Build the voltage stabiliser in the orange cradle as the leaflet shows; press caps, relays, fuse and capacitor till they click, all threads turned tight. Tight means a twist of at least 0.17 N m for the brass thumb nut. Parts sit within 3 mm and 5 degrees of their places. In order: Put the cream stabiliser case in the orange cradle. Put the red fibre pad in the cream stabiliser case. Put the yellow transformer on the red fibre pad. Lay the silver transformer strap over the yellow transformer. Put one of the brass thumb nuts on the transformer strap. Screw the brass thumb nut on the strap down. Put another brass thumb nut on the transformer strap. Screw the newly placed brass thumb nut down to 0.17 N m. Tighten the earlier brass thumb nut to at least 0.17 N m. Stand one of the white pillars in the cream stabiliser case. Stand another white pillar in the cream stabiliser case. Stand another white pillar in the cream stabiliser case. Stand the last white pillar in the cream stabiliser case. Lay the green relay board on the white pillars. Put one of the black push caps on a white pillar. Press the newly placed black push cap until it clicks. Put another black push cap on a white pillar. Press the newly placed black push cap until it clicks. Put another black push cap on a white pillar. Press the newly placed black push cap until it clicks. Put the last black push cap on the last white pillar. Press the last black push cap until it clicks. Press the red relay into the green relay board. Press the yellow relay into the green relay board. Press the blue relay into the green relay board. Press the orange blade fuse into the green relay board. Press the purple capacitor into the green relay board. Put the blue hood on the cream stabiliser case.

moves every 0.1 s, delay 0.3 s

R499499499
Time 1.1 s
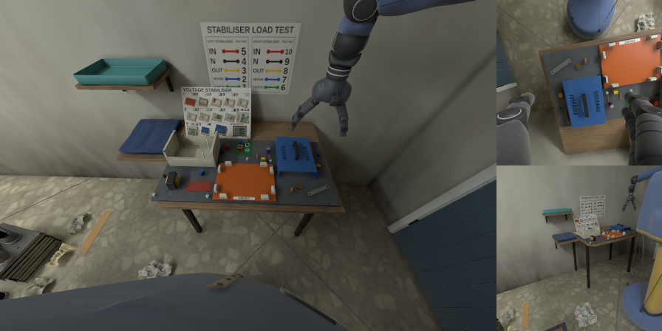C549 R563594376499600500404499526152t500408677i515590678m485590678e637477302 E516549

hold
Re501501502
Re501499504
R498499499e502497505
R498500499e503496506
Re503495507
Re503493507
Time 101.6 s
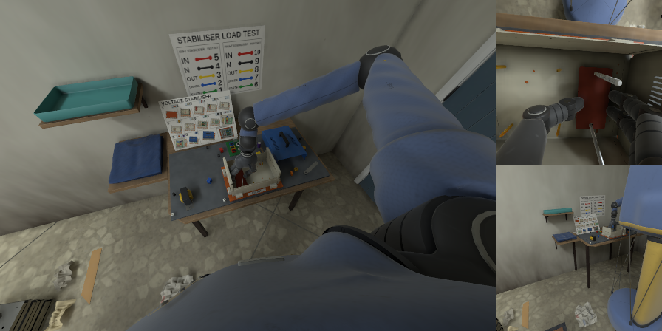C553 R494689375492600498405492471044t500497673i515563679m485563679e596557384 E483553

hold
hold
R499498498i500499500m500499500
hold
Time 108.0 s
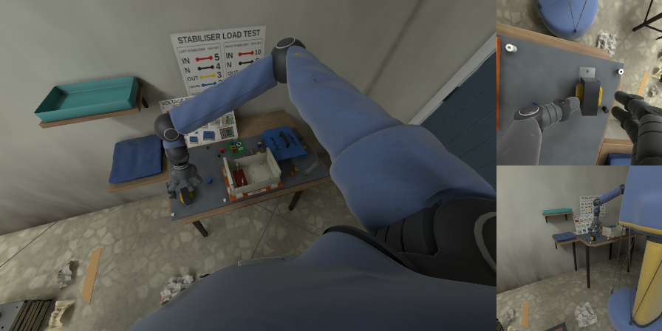C553 R428677348489599495410488458062t500488672i515573678m485572678e529554389 E483553

hold
hold
R499507500
R499516501500500501500
R500521500
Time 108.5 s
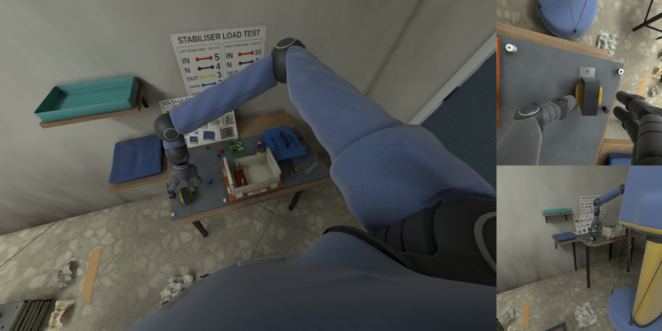C553 R428677348489599495410488458070t500482677i515575678m485574678e529554389 E483553

R500520500
R500518499e498510499
R499513499e498508499
R499506499
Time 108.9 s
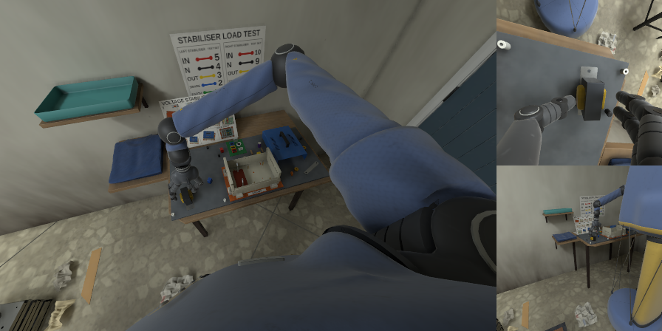C553 R428683348489599495410487458070t500482677i515575678m485574678e530559389 E483553

hold
hold
hold
Rt500513497i500485502m500484502
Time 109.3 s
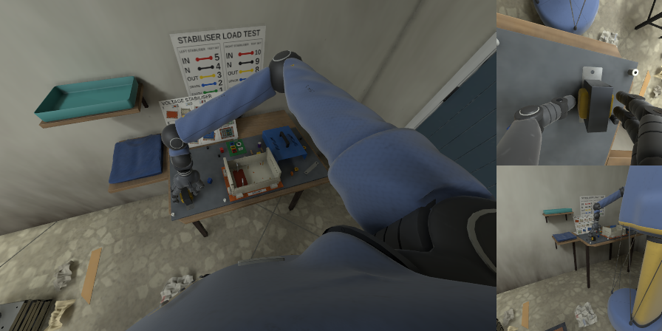C553 R428689348489599495410487457070t500482677i515575678m485574678e529562389 E483553

Ri500482502m500482502
Rt500510497i500482502m500482502
Rt500508497i500482501m500482501
Rt500512494i500482501
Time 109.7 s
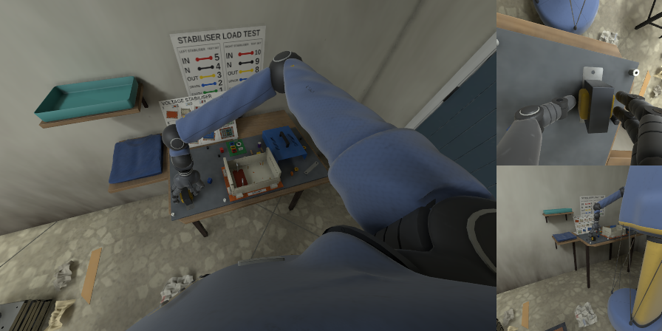C553 R428689348488599495410487458064t500485676i515572679m485571679e529563389 E483553

R500499499t500516491i500483500m500483500
Rt500519489
Rt500522488
Rt500522488
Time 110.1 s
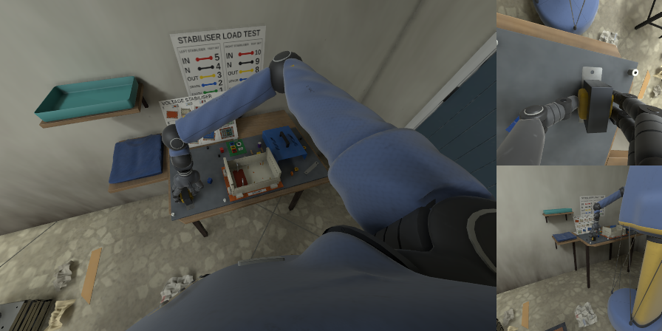C553 R428689348488599495410487458050t500489676i515562680m485562680e529562389 E483553

hold
hold
R499488499
R500476499
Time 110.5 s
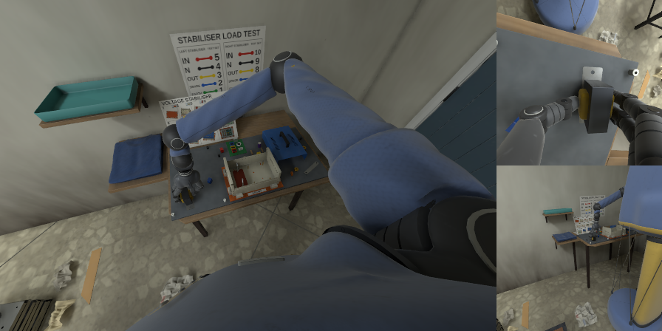C553 R428689348488599495410487458050t500490675i515563680m485563680e529563389 E483553

R498458499
R499442499e506462503
R501439499e508457501
R504441501
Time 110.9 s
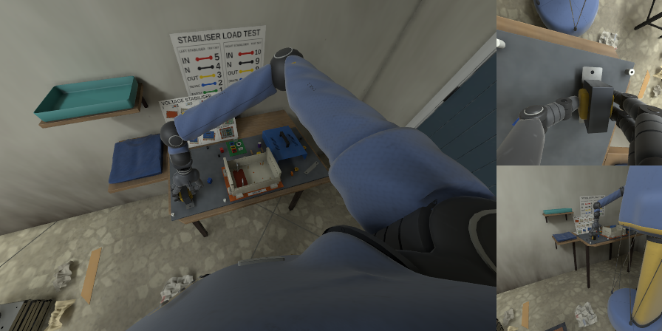C553 R428684348489599495410488458050t500490675i515563680m485563680e529560389 E483553

R510449504
R517456507499501500500
R528467511499502500500
R536475514499503500500e546488502
